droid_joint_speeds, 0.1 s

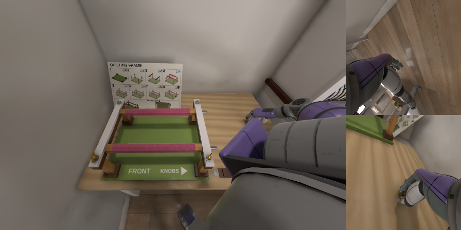R joints 149 128 -136 59 121 -57 -88, 145 -657 776, 1 0 -100, 99 16 1, 7, tips 15 34 125, 24 54 125, 7 59 125, -10 40 65. L joints 15 26 -96 32 97 -33 74, -195 246 483, -65 -65 -40, 31 -70 64, 96, tips 15 12 123, 21 -106 124, 4 -106 125, -13 -107 122. Torso joints 445. Base. Head -40 50. Camera 140 -50 1325, 49 -42 -76, -64 -76 0

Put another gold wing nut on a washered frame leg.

[0.00, 0.00, 0.00, 0.00, 0.00, 0.00, 0.00, 1.00, 0.000, 0.000, 0.000, -0.007, -0.013, -0.004, 0.000, 0.000, 0.000, 0.000, 0.000, 0.000, 0.00, 0.00, 0.00, 0.00, 0.00, 0.00, 0.00, 0.00, 0.000, 0.000, 0.000, 0.000, 0.000, 0.000, 0.000, 0.000, 0.000, 0.000, 0.000, 0.000, 0.000, 0.000, 0.000, 0.00, 0.00, 0.00]
